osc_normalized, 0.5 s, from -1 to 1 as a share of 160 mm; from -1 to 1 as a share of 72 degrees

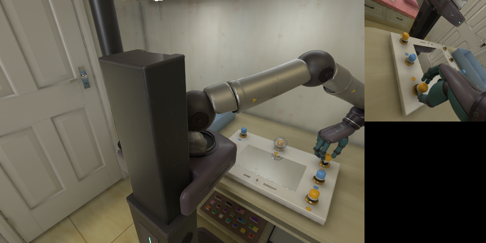R 495 -318 78, 0 0 -100, -71 71 0, 32, tips 15 23 124, 24 70 125, 6 70 126, -10 40 66, -22 39 60. Base. Camera -315 -300 606, 64 59 -49, 65 -75 -5

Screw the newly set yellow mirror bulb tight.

[-0.009, -0.002, -0.002, 0.004, -0.001, -0.003, 0.55, 0.001, 0.033, 0.000, 0.000, -0.034, 0.000, 0.000, -0.040, 0.000, 0.000, 0.000, 0.000, 0.000, 0.000, 0.000, 0.000, 0.000, 0.000]
